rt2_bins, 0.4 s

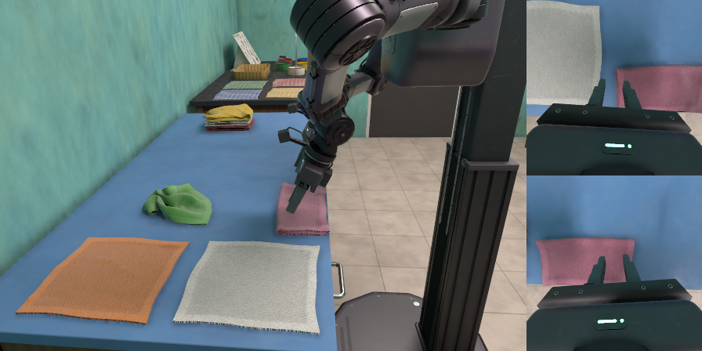R 339 -55 855, 42 4 -91, 10 -99 0, 32. L 347 165 855, 42 -4 -91, -9 -100 0, 32. Base. Camera 306 968 1285, 12 -91 -41, -99 -11 -4

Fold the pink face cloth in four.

0 128 127 128 129 129 128 182 128 126 128 129 128 128 182 125 167 128
